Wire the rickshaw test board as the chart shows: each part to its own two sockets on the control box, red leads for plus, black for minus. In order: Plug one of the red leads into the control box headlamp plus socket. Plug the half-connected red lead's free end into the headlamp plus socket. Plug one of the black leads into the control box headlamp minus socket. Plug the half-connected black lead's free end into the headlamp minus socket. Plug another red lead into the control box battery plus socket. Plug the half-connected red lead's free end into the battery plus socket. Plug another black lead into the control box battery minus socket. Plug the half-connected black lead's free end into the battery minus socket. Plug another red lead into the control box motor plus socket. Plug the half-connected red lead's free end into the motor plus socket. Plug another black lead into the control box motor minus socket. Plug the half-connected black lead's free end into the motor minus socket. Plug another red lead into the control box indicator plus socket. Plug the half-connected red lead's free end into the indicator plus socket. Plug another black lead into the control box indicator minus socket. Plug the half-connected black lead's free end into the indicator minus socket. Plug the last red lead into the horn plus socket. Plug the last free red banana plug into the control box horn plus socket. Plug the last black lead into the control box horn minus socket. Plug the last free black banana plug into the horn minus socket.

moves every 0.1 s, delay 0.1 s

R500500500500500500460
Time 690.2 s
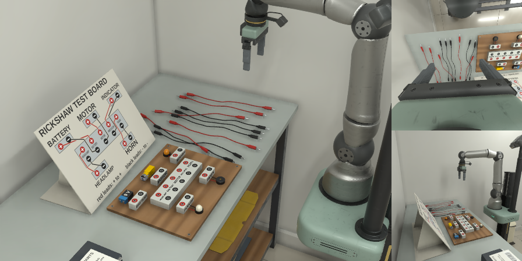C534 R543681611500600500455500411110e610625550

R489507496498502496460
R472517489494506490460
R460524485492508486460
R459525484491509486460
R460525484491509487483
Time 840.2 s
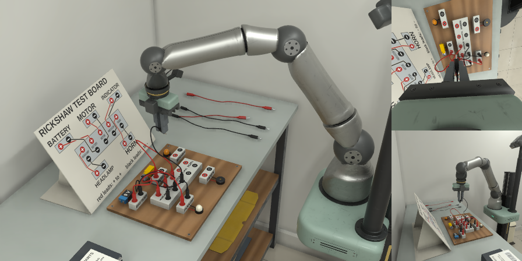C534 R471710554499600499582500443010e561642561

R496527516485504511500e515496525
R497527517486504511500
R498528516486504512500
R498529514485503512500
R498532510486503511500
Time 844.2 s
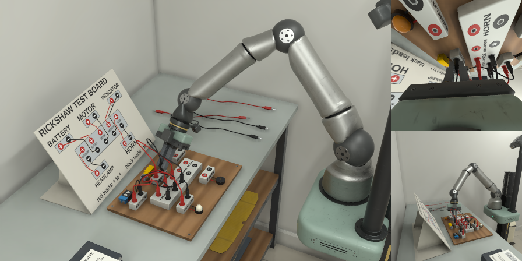C534 R468750563460580456574500433019e566652593

hold
hold
R502499502
R508489509
R516479518501501499500
R524480525504504496500
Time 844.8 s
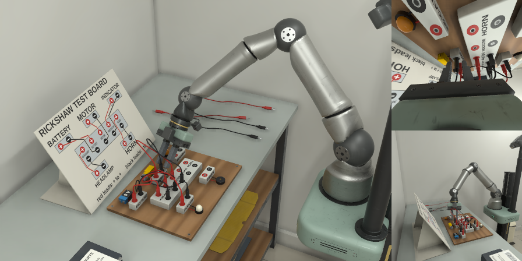C534 R469748565460580456574500433024e568650593

R528486530507507493500
R531494532508509491500
R532498533509510489500
R531501533510510488500
R530501533509511488500
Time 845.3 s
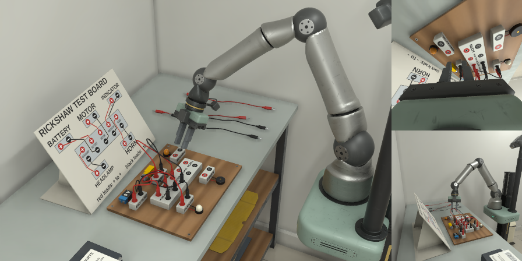C534 R486741583468591474563500422024e580638581

R531501533508511487500
R531501532508510487500
R530501532508510487500
R531501532507511486500
R531501533507511486500
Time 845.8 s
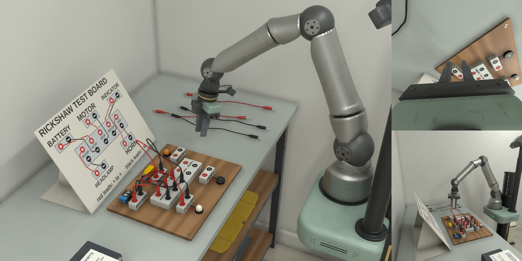C534 R503742601487599493546500411024e581635576

R530501532506510486500
R530501532505510486500
R530501532505510486500
R530502532505510485500
R530502533504511485500
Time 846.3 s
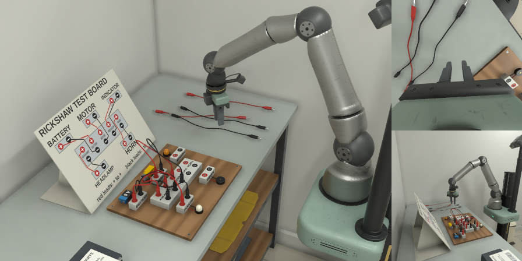C534 R520742619513599504527500404024e578637578

R530503532503511485500
R530503532502510485500
R529504532502510485500
R529503532502510485500
R529503532501510485500
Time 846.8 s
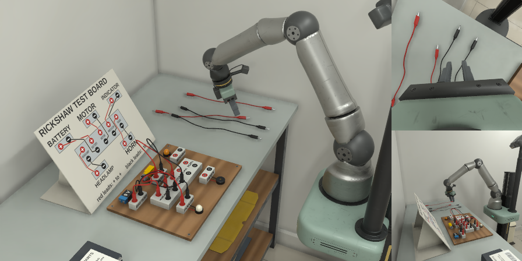C534 R536744637541591503507500400024e571645587

R529504532500511485500
R530504532499511485500
R530503532499510485500
R529503533498510486500
R528504532498510486500
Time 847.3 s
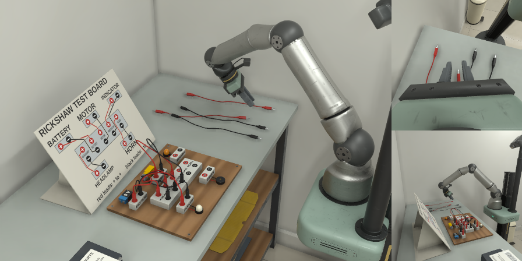C534 R551745653563577493489500401024e565655598

R528505531498510486500
R525506527497509488500
R518510520498506491500
R510512511499503494500
R504508504
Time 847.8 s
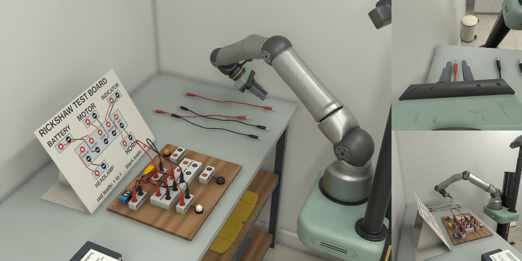C534 R564748669576561477472500404024e561674612

hold
hold
hold
hold
R502509499500502500500
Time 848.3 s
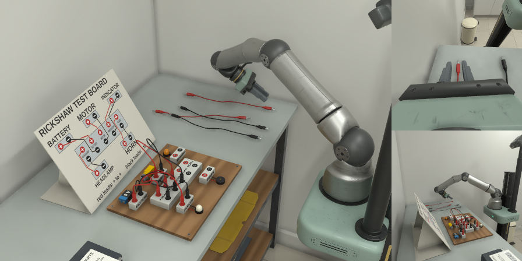C534 R565750670578559477471500404024e561676614

R505518498500504500500
R506520497500505500500
R505516497500504500500
R503513499
R501509500
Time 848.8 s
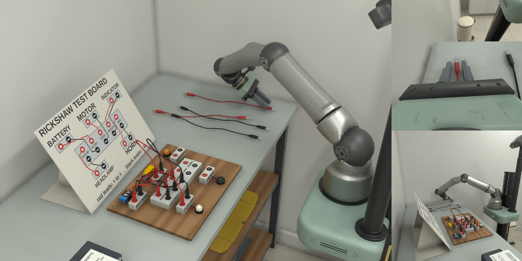C534 R568759669576559472465500406024e561681616

R500504500
hold
hold
R500500500500501500476
hold
hold
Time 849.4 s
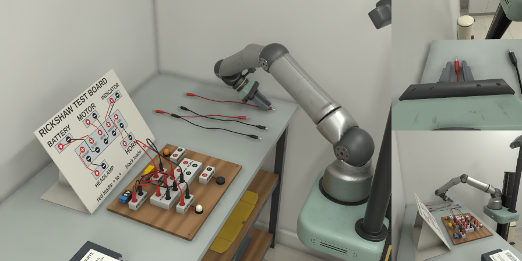C534 R568760669576559471464500407016e561681617

hold
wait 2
R496485489502497506500
R493472477504495512500
R489473463505494514500
R486486456504494513500
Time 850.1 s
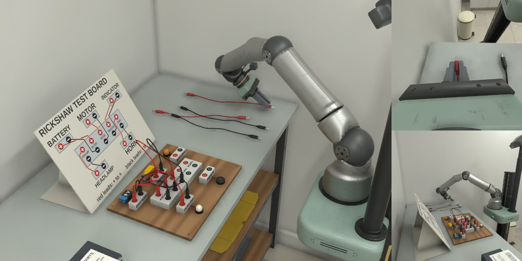C534 R566753662570568477469500405010e565663606

R485491451503493513500
R485492450503494513500
R485493450503494513500
R485493450502494513500
R486493450502494514500
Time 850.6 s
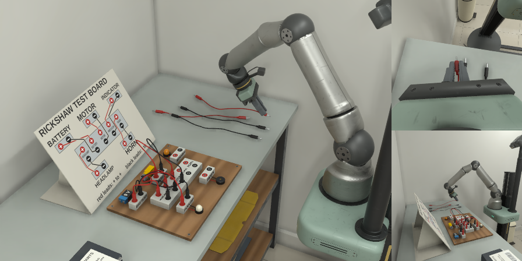C534 R559749638555583489480501402010e573645589

R486493450502494514500
R486493449501493513500
R486494449501493513500
R486494449501494514500
R485493449500493515500
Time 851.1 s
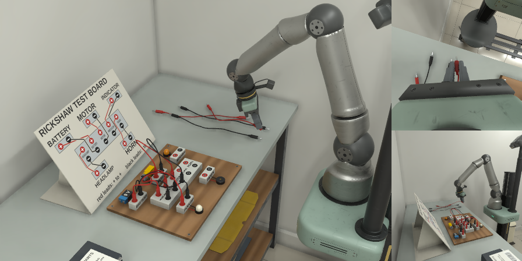C534 R550745606530595499494501400010e591629565

R482494452499492515500
R477494457499492515500
R467495469499490515500
R458495482498489514500
R452496492497488514500
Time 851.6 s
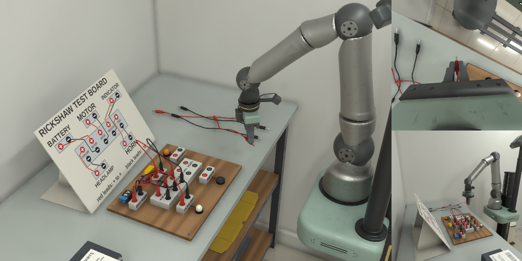C534 R539742585504600501509501400010e600626554

R449496497497488514500
R449496499497488514500
R449497499497488514500
R449497499496488514500
R450497498495487514500
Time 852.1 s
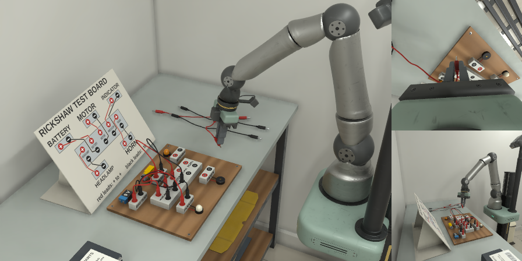C534 R509739582477597492533500406010e589629562

R453498495494487514500
R458500490494488513500
R468503480494489512500e489510524
R479506473494490511500
R486507472494492509500
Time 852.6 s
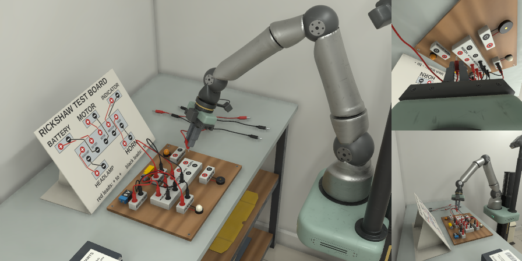C534 R488739576461589476552500415010e582633572

R489509474494493507500
R492510481496495505500
R495510488498497503500
R498507494
hold
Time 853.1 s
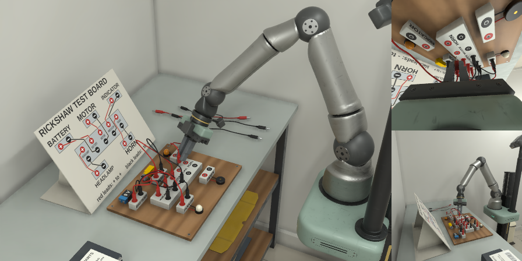C534 R483744564454581464562500421010e578638581

hold
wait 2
R500503499
R500506499
R500507500
R500506501
